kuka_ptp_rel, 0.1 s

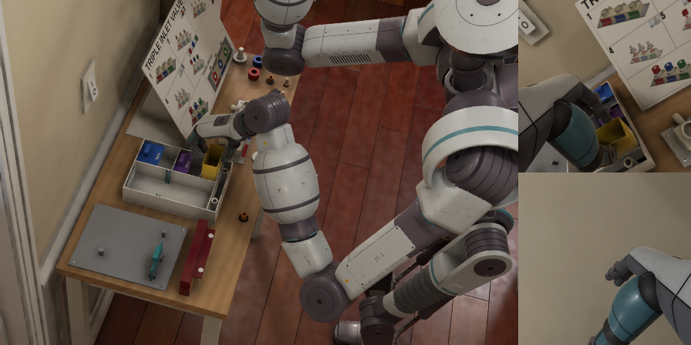R joints 73 14 -13 127 13 -88 102, 721 -100 657, 69 72 -9, 72 -69 7, 119, tips 21 -14 152, 30 130 154, 6 130 155. L joints 45 12 -37 124 8 -104 34, 595 -26 116, 0 -1 -100, -99 17 0, 34, tips 22 -29 153, 34 -84 155, 9 -84 155. Torso joints 510. Camera 574 1358 1775, -5 -63 -78, -99 -8 12

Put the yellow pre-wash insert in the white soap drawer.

L: PTP_REL {A1 0.16, A2 -0.11, A3 -0.14, A4 -0.47, A5 -0.02, A6 -0.18, A7 -0.12}
L: GRIP(19.5)
